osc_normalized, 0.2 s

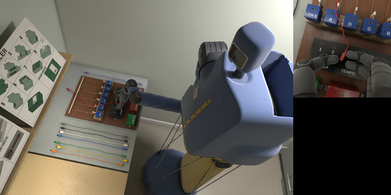R 544 -326 51, 32 1 -95, 3 -100 -1, 19, tips 0 -21 158, 15 20 161, -15 20 160. Base. Camera 493 590 1557, -9 -55 -83, -99 -2 12

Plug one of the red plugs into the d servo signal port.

[0.000, 0.000, 0.000, 0.000, 0.000, 0.000, 0.75, 0.000, 0.000, 0.000, 0.000, 0.000, 0.000, 0.000, 0.000, 0.000, 0.000, 0.000, 0.000]
